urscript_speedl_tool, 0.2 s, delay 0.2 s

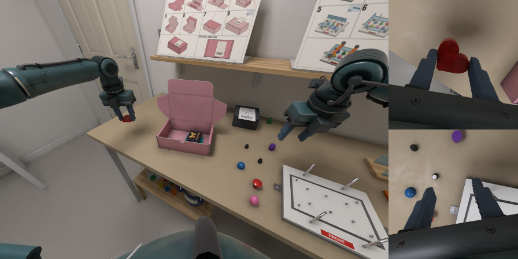R 303 265 303, 3 97 25, 100 -1 -7, 52. L -293 309 477, 0 100 8, 100 0 -4, 44. Base. Camera 411, 0 62 79, 100 0 0

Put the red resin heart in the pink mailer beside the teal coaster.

speedl(in_tool([0.000, 0.000, 0.000, 0.00, 0.00, 0.00]), a=5) # right
rq_move(136) # right
speedl(in_tool([-0.067, 0.211, -0.024, -0.04, 0.02, 0.22]), a=5) # left
rq_move(164) # left
set_base([0.000, 0.000, 0.00])
